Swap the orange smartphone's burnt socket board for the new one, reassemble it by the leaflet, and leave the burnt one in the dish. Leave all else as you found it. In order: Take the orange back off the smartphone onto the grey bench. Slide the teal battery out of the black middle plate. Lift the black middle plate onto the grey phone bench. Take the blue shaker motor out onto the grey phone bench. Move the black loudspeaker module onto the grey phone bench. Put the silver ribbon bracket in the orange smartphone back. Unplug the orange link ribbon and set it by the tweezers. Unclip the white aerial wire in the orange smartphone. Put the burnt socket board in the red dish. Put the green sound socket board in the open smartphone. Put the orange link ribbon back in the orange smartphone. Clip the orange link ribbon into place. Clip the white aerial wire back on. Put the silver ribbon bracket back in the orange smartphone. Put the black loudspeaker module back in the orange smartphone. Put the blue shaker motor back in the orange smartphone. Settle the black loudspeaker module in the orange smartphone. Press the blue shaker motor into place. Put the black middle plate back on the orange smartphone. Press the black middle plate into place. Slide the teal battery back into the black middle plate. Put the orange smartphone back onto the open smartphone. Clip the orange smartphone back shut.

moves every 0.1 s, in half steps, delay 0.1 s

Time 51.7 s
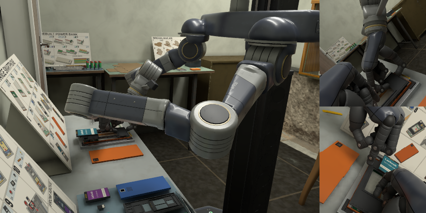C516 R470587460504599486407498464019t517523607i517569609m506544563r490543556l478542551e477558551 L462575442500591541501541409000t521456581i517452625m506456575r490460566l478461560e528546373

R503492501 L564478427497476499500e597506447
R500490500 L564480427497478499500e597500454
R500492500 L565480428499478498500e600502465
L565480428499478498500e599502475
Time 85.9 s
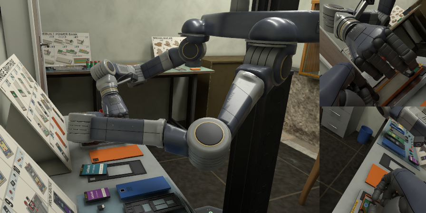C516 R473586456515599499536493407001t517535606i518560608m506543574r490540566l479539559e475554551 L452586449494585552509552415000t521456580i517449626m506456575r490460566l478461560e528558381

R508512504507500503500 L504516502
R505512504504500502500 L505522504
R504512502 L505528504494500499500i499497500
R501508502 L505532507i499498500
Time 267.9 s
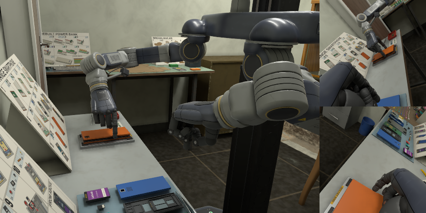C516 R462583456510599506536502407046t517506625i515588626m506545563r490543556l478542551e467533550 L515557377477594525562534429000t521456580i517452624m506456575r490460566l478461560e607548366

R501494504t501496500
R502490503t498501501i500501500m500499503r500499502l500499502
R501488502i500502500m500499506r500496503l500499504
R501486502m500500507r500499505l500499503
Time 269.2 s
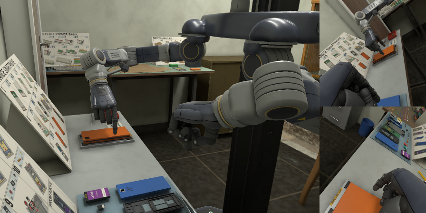C516 R462579456510599506536502407048t516503625i515589625m506544574r490540566l479539559e467532550 L515557377477594525562534429000t521456580i517452624m506456575r490460566l478461560e607548366

R482500495t500510484i501493489
R483500497t499503492e495490489
R487498499t500503496e496492491
R491502501t500506498i501495498m500500499r500500499l500500499
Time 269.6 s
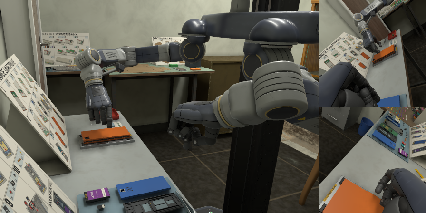C516 R459579455510599506536501407030t516515609i516577608m506544574r490540566l479539560e466531548 L515557377477594525562534429000t521456580i517452624m506456575r490460566l478461560e607548366

R497512502498500501500t501502498i500499500m500500501r500499500l501500500
R501518502497500502500i500501500r499500500
R501518502495498503500m500500501r500500501
R501516502
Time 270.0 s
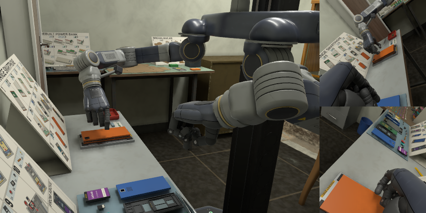C516 R457581455509599505536501407026t516519606i516575607m506544574r490540566l479539559e466533548 L515557377477594525562534429000t521456580i517452624m506456575r490460566l478461560e607548366

R502516503497500502500
R502514503497500502500
R502512503
R501508502498500501500
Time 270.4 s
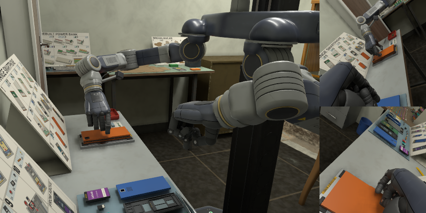C516 R457585455508600502537499407027t516518606i516576607m506544575r490540566l479539560e467536549 L515557377477594525562534429000t521456580i517452624m506456575r490460566l478461560e607548366

R501508502
R501506502
R501506502
R501508502500502500500
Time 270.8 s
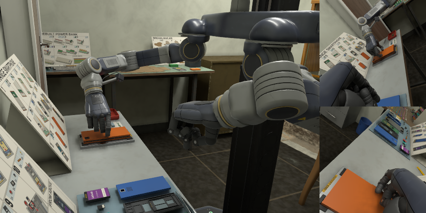C516 R457586455507600501537499407027t516518606i516576607m506544575r490540566l479539560e467537549 L515557377477594525562534429000t521456580i517452624m506456575r490460566l478461560e607548366

R503508501500508500500
R502510499500512500500e502498506
R502512499500512500500t500500501
R503514501500510500500
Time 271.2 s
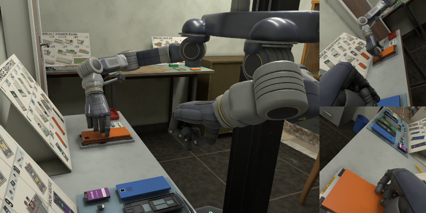C516 R457586455507600501532499405027t516518606i517576607m506544575r490540566l479539560e468537550 L515557377477594525562534429000t521456580i517452624m506456575r490460566l478461560e607548366

R503516501i499500501
R503520501
R503522501
R503524501
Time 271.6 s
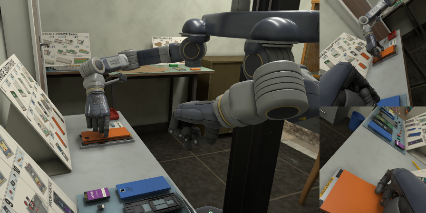C516 R457587455506600501527499404026t516518606i516575607m506544575r490540566l479539560e468536551 L515557378477594525562534429000t521456580i517452624m506456575r490460566l478461560e606548366

R503526501t501499501
R504528499i499501502
hold
Rt501498501
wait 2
R503520501i499502502
R503512501
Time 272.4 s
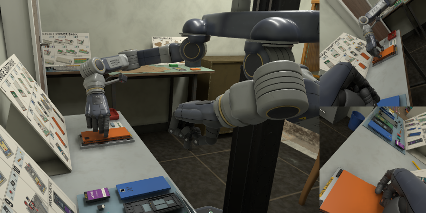C516 R457587454506600501527499404026t516518606i516575607m506544575r490540566l479539560e468536551 L516557378477594525562534429000t521456580i517452624m506456575r490460566l478461560e606548366

R503496501i499503502
R504480502t501499501
R504470502e497482502
R504470502t499501500i500499499
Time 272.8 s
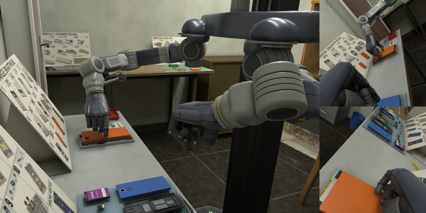C516 R457586454507600501528499404028t517517607i516576609m506544575r490540566l479539560e468536551 L515557377477594525562534429000t521456580i517452624m506456575r490460566l478461560e607548366

Rt499501499i500499498
R501494502
Ri500499499
hold
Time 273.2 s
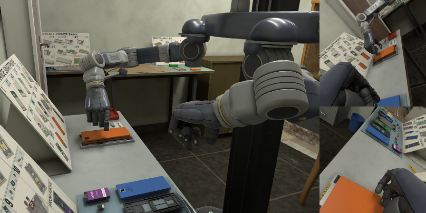C516 R457581454507600501528499404027t516518607i516576608m506544575r490540566l479539560e467533551 L515557377477594525562534429000t521456580i517452624m506456575r490460566l478461560e607548366

R501498502t499496503i499504503
R502486503t499491510i499512515
R506470505t500485516i499519517
R512454511t498477514i500523511
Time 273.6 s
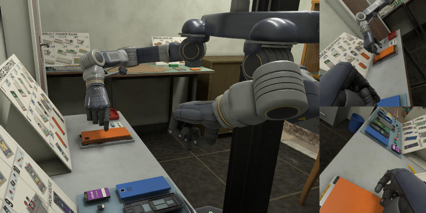C516 R457580454507600501528499404033t515514610i515581613m506544575r490540566l479539560e467533552 L515557377477594525562534429000t521456580i517452624m506456575r490460566l478461560e607548366

R519442516t500479507i501516503e503470518
R527436525i500509499e505462521
R535438529t501494499e509468528
R534450528i500501500e510476525
